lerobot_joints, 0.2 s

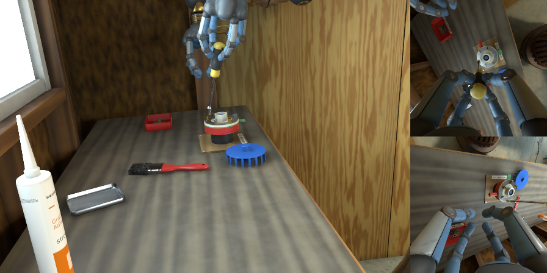R joints 80 70 -85 87 95 -87 -34, 632 -531 1145, 5 42 -90, 77 57 31, 30, tips 0 -25 179, 24 0 179, 0 25 179, -25 0 179. L joints 0 86 -90 91 74 -78 106, 626 -277 1238, 20 -21 -96, -95 -26 -14, 26, tips 0 23 178, 22 0 177, 0 -23 178, -21 0 177. Torso joints 566. Base. Camera 863 868 1383, -14 -94 -32, -98 18 -9
{"right_j1.pos": 79.5, "right_j2.pos": 70.4, "right_j3.pos": -85.4, "right_j4.pos": 86.6, "right_j5.pos": 94.6, "right_j6.pos": -87.4, "right_j7.pos": -33.5, "right_grip.pos": 15, "right_thumb_x.pos": 0.0, "right_thumb_y.pos": -24.9, "right_thumb_z.pos": 178.8, "right_index_x.pos": 24.5, "right_index_y.pos": 0.1, "right_index_z.pos": 178.8, "right_middle_x.pos": 0.4, "right_middle_y.pos": 24.6, "right_middle_z.pos": 179.0, "right_ring_x.pos": -24.9, "right_ring_y.pos": -0.1, "right_ring_z.pos": 178.6, "left_j1.pos": 0.0, "left_j2.pos": 86.0, "left_j3.pos": -89.7, "left_j4.pos": 90.7, "left_j5.pos": 73.9, "left_j6.pos": -78.4, "left_j7.pos": 106.3, "left_grip.pos": 13, "left_thumb_x.pos": 0.0, "left_thumb_y.pos": 23.2, "left_thumb_z.pos": 177.6, "left_index_x.pos": 21.8, "left_index_y.pos": 0.3, "left_index_z.pos": 177.1, "left_middle_x.pos": 0.1, "left_middle_y.pos": -22.7, "left_middle_z.pos": 177.6, "left_ring_x.pos": -20.8, "left_ring_y.pos": 0.1, "left_ring_z.pos": 176.8, "t1.pos": 565.9, "forward.pos": 0.0, "left.pos": 0.0, "turn_left.pos": 0.0}

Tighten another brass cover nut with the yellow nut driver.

{"right_j1.pos": 79.5, "right_j2.pos": 70.4, "right_j3.pos": -85.4, "right_j4.pos": 86.6, "right_j5.pos": 94.6, "right_j6.pos": -87.4, "right_j7.pos": -33.5, "right_grip.pos": 15, "right_thumb_x.pos": 0.0, "right_thumb_y.pos": -24.3, "right_thumb_z.pos": 178.8, "right_index_x.pos": 24.1, "right_index_y.pos": 0.1, "right_index_z.pos": 178.8, "right_middle_x.pos": 0.4, "right_middle_y.pos": 24.2, "right_middle_z.pos": 179.0, "right_ring_x.pos": -24.5, "right_ring_y.pos": -0.1, "right_ring_z.pos": 178.5, "left_j1.pos": 0.0, "left_j2.pos": 86.0, "left_j3.pos": -89.7, "left_j4.pos": 90.7, "left_j5.pos": 73.8, "left_j6.pos": -78.3, "left_j7.pos": 106.4, "left_grip.pos": 6, "left_thumb_x.pos": 0.0, "left_thumb_y.pos": 3.3, "left_thumb_z.pos": 165.7, "left_index_x.pos": -5.1, "left_index_y.pos": -0.6, "left_index_z.pos": 160.1, "left_middle_x.pos": 0.6, "left_middle_y.pos": 5.4, "left_middle_z.pos": 160.3, "left_ring_x.pos": 5.2, "left_ring_y.pos": 1.4, "left_ring_z.pos": 160.3, "t1.pos": 565.9, "forward.pos": 0.0, "left.pos": 0.1, "turn_left.pos": 0.0}
